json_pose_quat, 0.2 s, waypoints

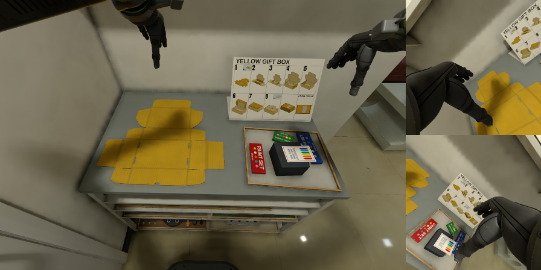R 478 -292 1228, 0 -1 -100, 100 0 0, 81, tips 13 -10 103, 18 89 104, 3 89 105, -11 90 102, -24 88 86. L 556 115 1237, 0 -1 -100, -100 0 0, 81, tips 13 10 103, 18 -89 104, 3 -90 105, -11 -90 102, -24 -88 86. Base. Camera 126 12 1455, 63 0 -78, 0 -100 1
{"right": {"position": [0.478, -0.292, 1.228], "rotation": [0.004, 0.706, 0.708, -0.003], "gripper": 0.081, "thumb": [0.013, -0.010, 0.103], "index": [0.018, 0.089, 0.104], "middle": [0.003, 0.089, 0.105], "ring": [-0.011, 0.090, 0.102], "little": [-0.024, 0.088, 0.086]}, "left": {"position": [0.556, 0.115, 1.237], "rotation": [0.003, 0.708, -0.706, 0.003], "gripper": 0.081, "thumb": [0.013, 0.010, 0.103], "index": [0.018, -0.089, 0.104], "middle": [0.003, -0.090, 0.105], "ring": [-0.011, -0.090, 0.102], "little": [-0.024, -0.088, 0.086]}, "base": [0.000, 0.000, 0.000]}

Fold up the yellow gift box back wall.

{"right": {"position": [0.481, -0.301, 1.224], "rotation": [0.000, 0.707, 0.707, -0.001]}, "left": {"position": [0.559, 0.106, 1.236], "rotation": [0.001, 0.707, -0.707, -0.001]}, "base": [-0.001, 0.003, 0.001]}
